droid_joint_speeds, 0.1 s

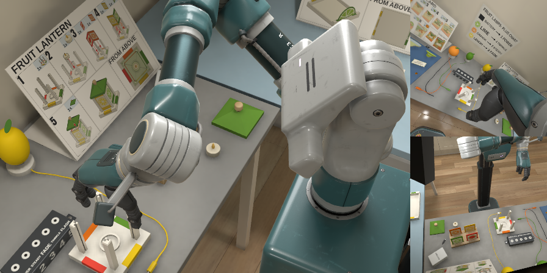R joints 123 12 -85 122 -90 98 -66, 363 94 409, 0 0 -100, 100 -9 0, 76, tips 15 0 124, 24 89 126, 6 94 125, -10 40 66, -22 39 60. Torso joints 749. Base. Camera 40 424 1092, 28 -58 -76, -90 -43 0

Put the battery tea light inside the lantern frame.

[0.07, 0.40, -0.41, 0.47, -0.03, -0.03, 0.48, 0.42, 0.000, 0.038, 0.001, 0.005, -0.039, 0.001, 0.000, -0.039, 0.000, 0.000, 0.000, 0.000, 0.000, 0.000, 0.000, -0.001, 0.000, 0.000, 0.00]
